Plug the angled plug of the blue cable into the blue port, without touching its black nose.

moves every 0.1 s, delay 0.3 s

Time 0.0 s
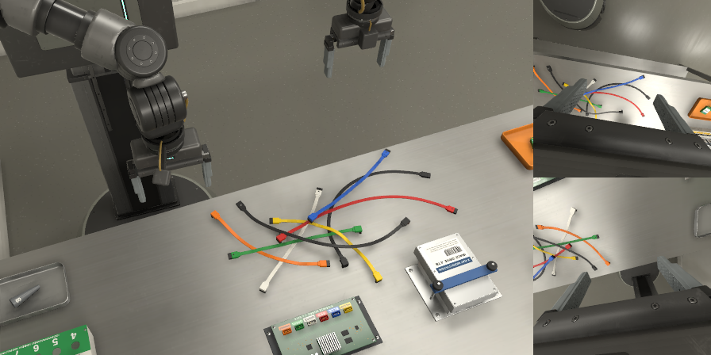C552 R456707407500600500404500472110e398615430 L546700482500600500596500528110e544608540

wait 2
L500500501500501500500
L501501502499503501500
L502503502498504501500
L504504503498506501500
L504505504498508502500
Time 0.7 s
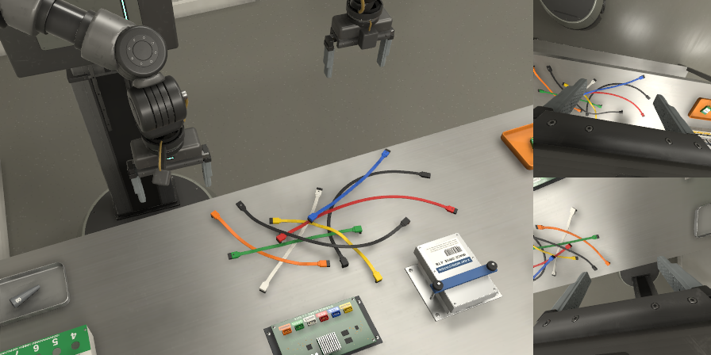C552 R456707407500600500404500472110e398615430 L546700482500600500596500527110e544609541

R499500500 L504506504497510502500
L504508504496512503500
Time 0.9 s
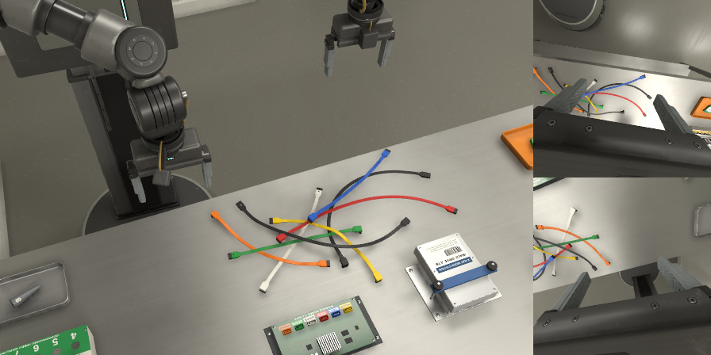C552 R456707407500600500404500472110e398615430 L546701482499600498597502524110e545610542

L504510505495514503500
L504512505494517503500
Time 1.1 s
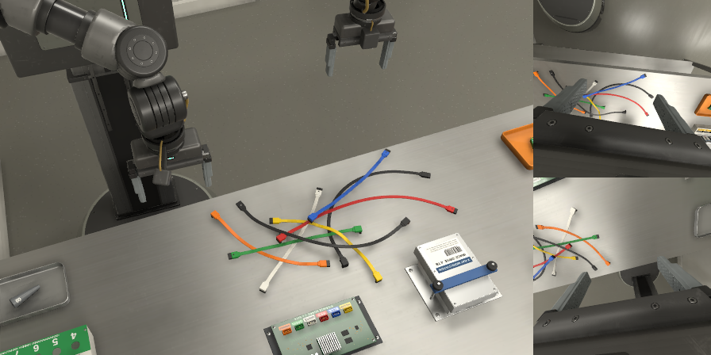C552 R457707407500600500404500472110e398615430 L547702483497600497598504518110e546613545

L503515504493519503500
L502517502493520503500e507524515
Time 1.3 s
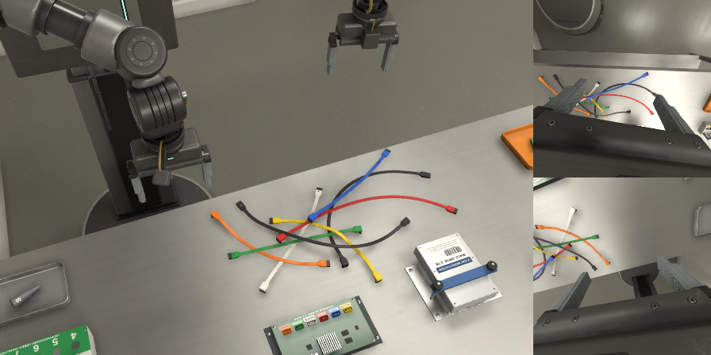C552 R456707407500600500404500472110e398615430 L548704484494600494599506509110e547616548

L501518500492522502500e508528513
L499520498491525502500e508530512
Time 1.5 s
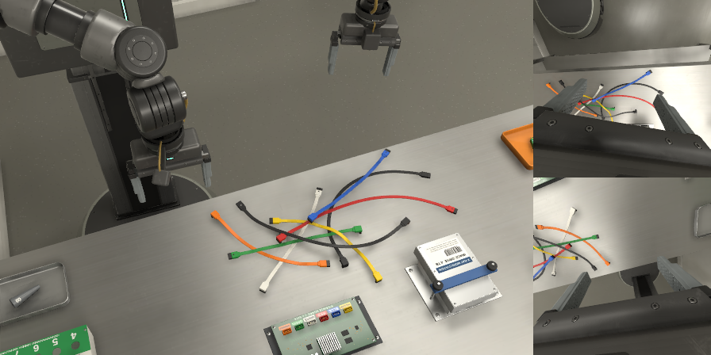C552 R456707407500600500404500472110e398615430 L549706485491599491600508496110e548620552

L496522495490527501500e508531509
L494524493489528501500e508533506
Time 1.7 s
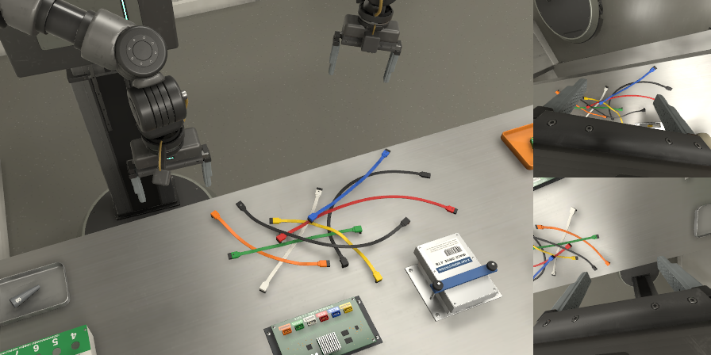C552 R456707407500600500404500472110e398615430 L549710485487598487598510481110e550626554

L492524490488530500500e508534503
L490525486487533500500e509537499
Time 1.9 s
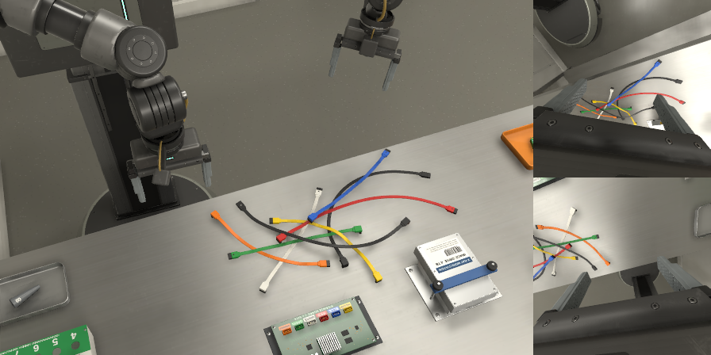C552 R456707407500600500404500472110e398615430 L549714485483597483592510463110e551632556

R500500500 L487525483486534499500e508535494
L484525480485535497500e507534490
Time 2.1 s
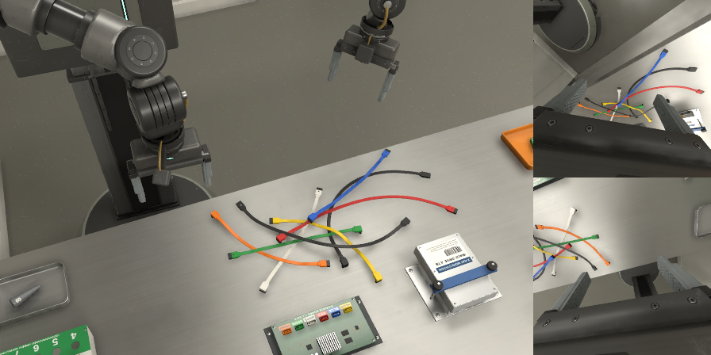C552 R456707407500600500404500472110e398615430 L548719483478595479583507445110e553639557

L483524477484537496500e508533487
L481522474483538495500e507531481
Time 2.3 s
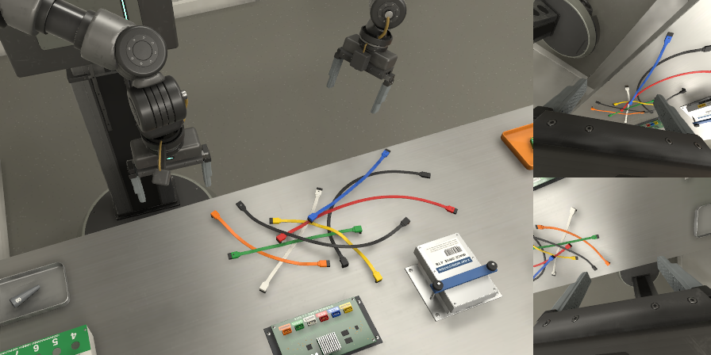C552 R456707407500600500404500472110e398615430 L545726479472593475563498422110e555646556

L479520473483539494500
L479517471483540493500
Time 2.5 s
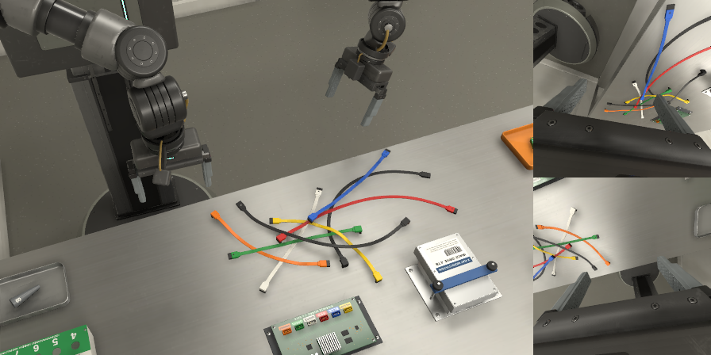C552 R456707407500600500404500472110e398615430 L542730476468591473547490412110e556653554

Re500500500 L478515470482541492500e505521470
L479513469482541491500e505517467
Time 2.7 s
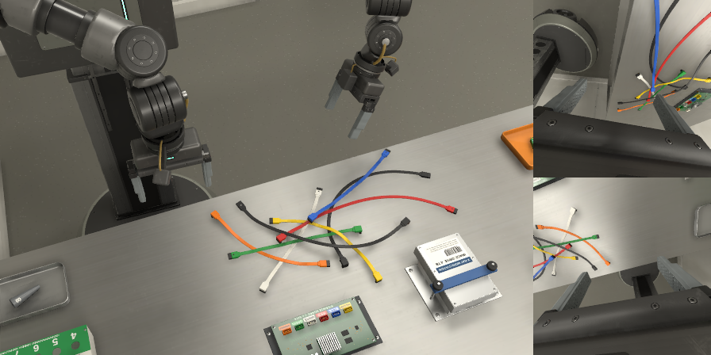C552 R456707407500600500404500472110e398615430 L538734471464589472521478405110e558659549

L479510468481542489500e504512465
L479509470482541489500e503509464
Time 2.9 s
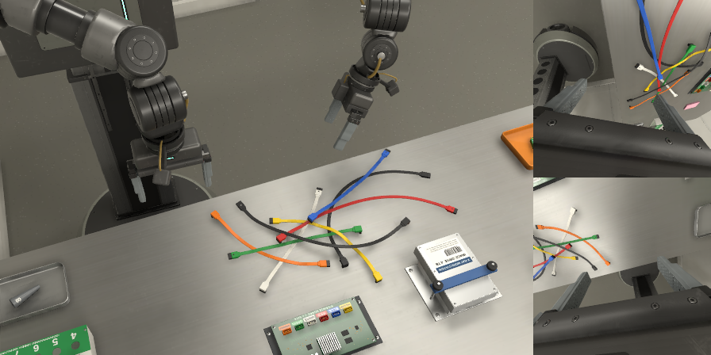C552 R456707407500600500404500472110e398615430 L534737465460587472492466406110e559664543

L483506472483539489500e501504467
L485504473483539488500e501498465
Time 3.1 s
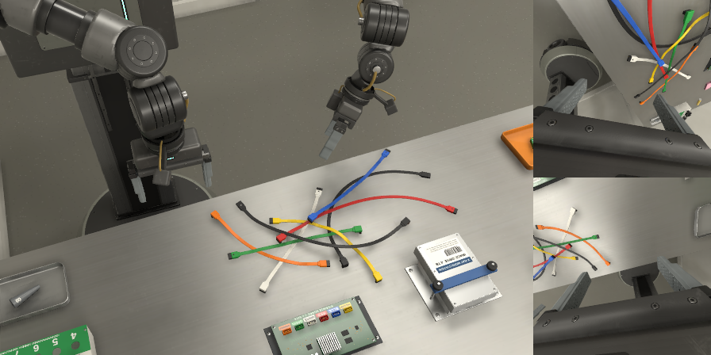C552 R456707407500600500404500472110e398615430 L530740458457586473464456418110e559667536

L487502474484538487500e499495467
L489499475484537487500e499492467
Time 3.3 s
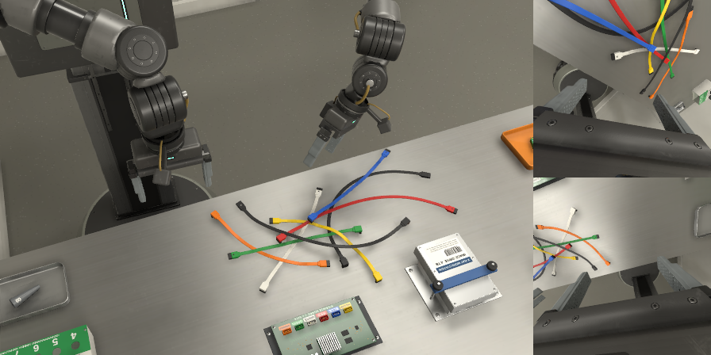C552 R456707407500600500404500472110e398615430 L526742453456586474440451437110e560668529

L492498478486535487500e498492470
L495497479487533487500e497488472
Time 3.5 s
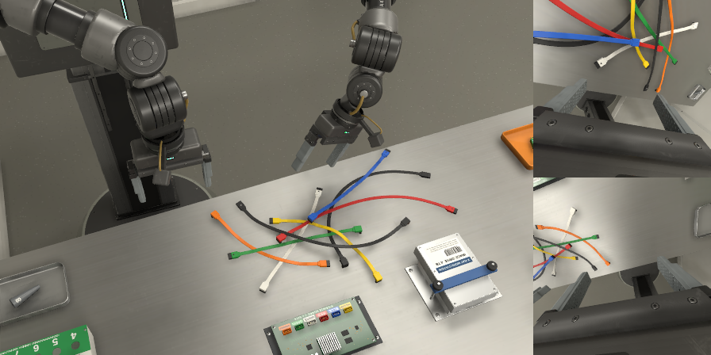C552 R456707407500600500404500472110e398615430 L523743447457587476421451463110e560667522

L497496482489531488500e496486474
L499495483490530488500e495484475
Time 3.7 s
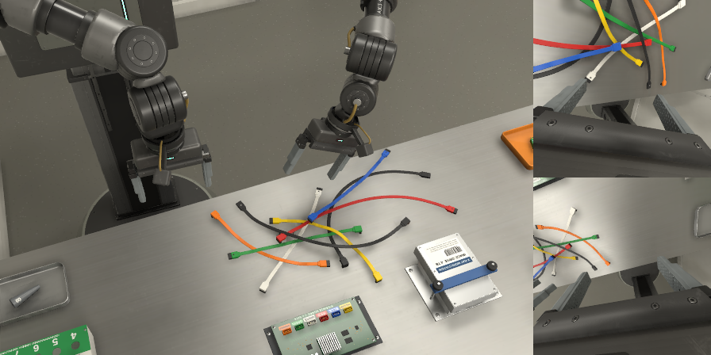C552 R456707407500600500404500472110e398615430 L521742442459588477411456490110e559665515

L501495484491528488500e495486477
L502494486492525489500e496484481
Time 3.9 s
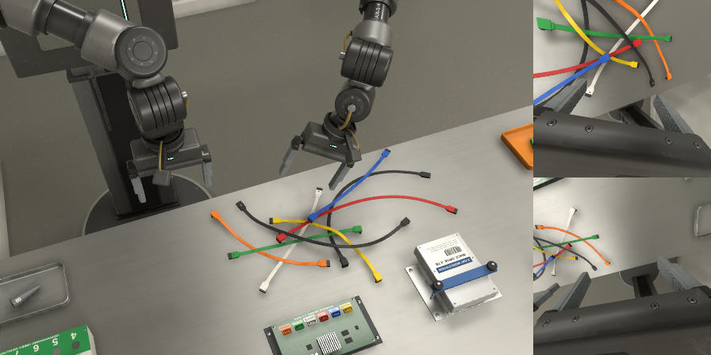C552 R456707407500600500404500472110e398615430 L520742438462590479408464514110e558662510

L503494488493522490500e495486484
L504494490494519491500e496485487
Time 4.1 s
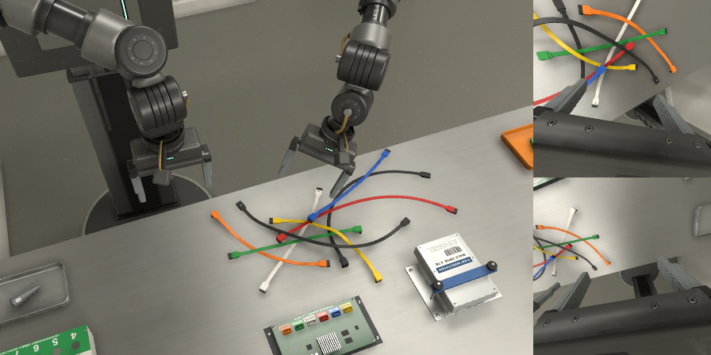C552 R456707407500600500404500472110e398615430 L520741435465592480411473536110e557659505

L504494492495516492500e496487490
L504494493496513493500e496489491
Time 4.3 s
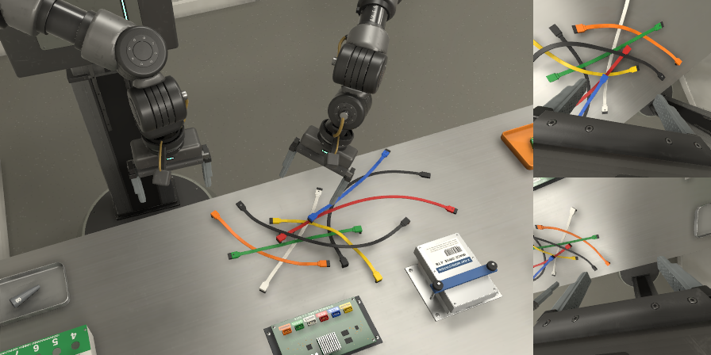C552 R456707407500600500404500472110e398615430 L520740432469593481417482552110e556656502

L503496495498510494500e497494492
L503496495498507496500e498492495
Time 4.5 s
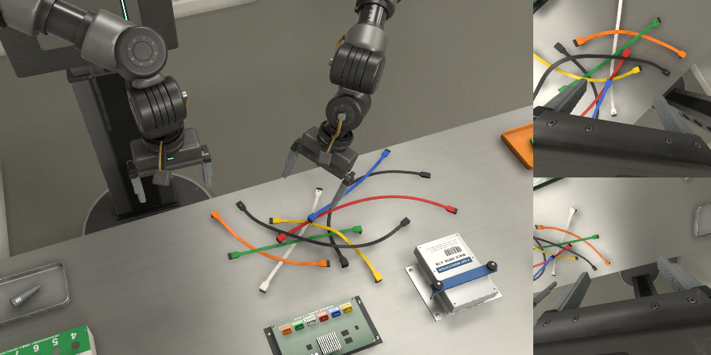C552 R456707407500600500404500472110e398615430 L521738430472594481423490563110e556653499

L501498497499505498500e499495497
hold
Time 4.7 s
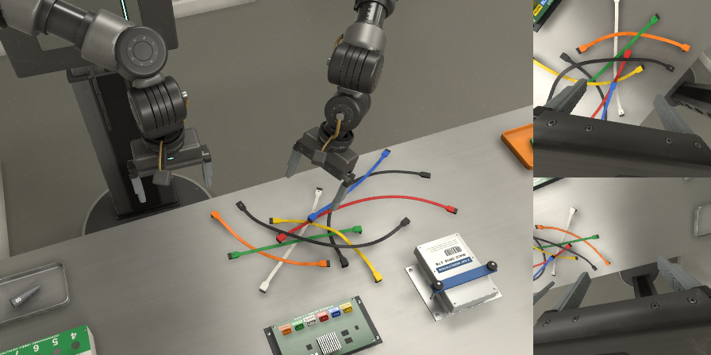C552 R456707407500600500404500472110e398615430 L522738428475595481429495570110e555652498

L500499500
L500500500500500499500
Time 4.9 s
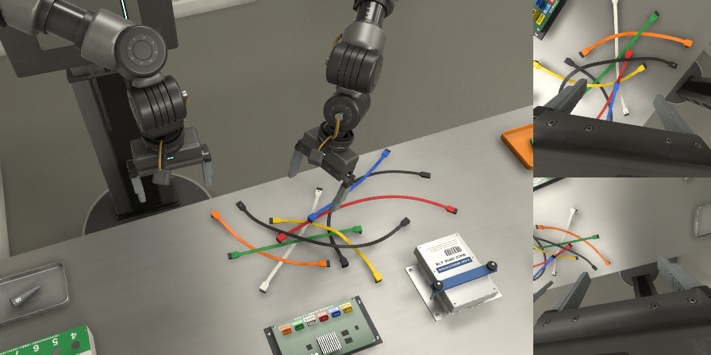C552 R456707407500600500404500472110e398615430 L523737427476595481432498573110e555650497

hold
L499500500500500500500
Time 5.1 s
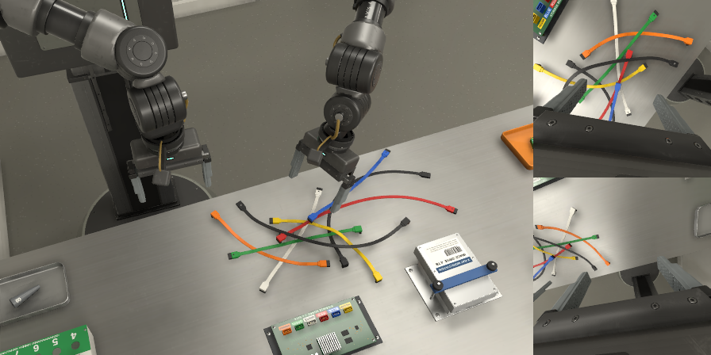C552 R456707407500600500404500472110e398615430 L523737427476595481433498574110e555650497

L500501501500500500460
L500505501500500500460
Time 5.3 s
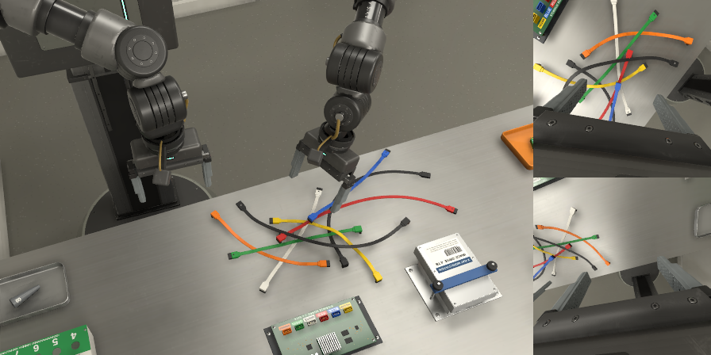C552 R456707407500600500404500472110e398615430 L523737427477595481433498574110e554650497

L500512500500500500460
L501521500500500500460
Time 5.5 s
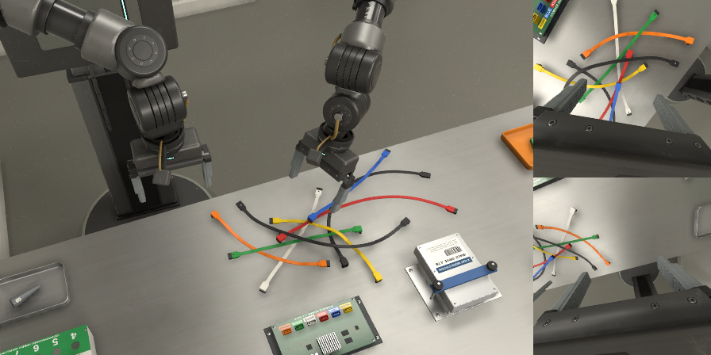C552 R456707407500600500404500472110e398615430 L523737427477595481433498574110e554650497

L501527500500500500460
L501527500500500500460
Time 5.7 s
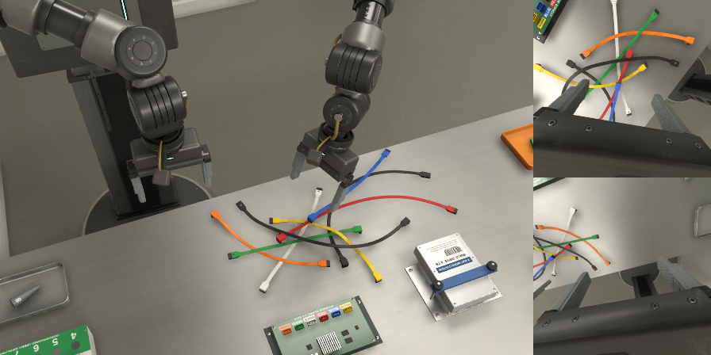C552 R456707407500600500404500472110e398615430 L523738428477595481433498574089e554652496

L500523500499500501469
L500516500
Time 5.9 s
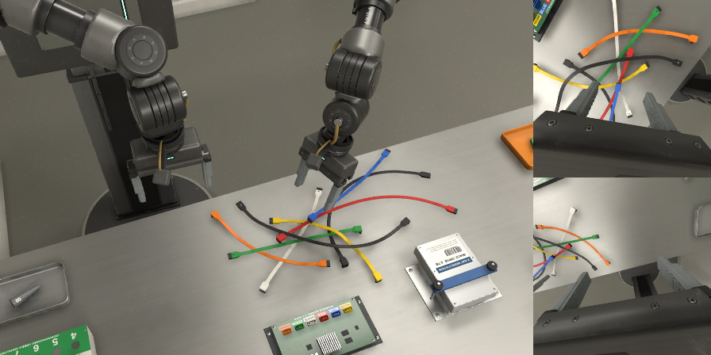C552 R456707407500600500404500472110e398615430 L523743427477595481433498574060e554654496

L500510500
hold
